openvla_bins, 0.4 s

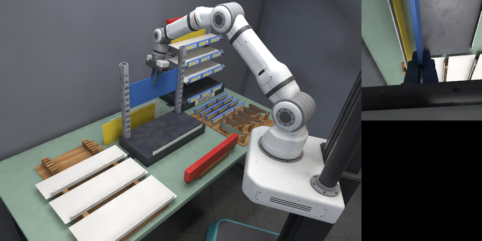R -132 -188 1379, -22 88 43, 71 45 -54, 4. Base. Camera 937, 8 -82 -57

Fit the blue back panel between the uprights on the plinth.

123 186 168 128 128 128 0 128 128 128
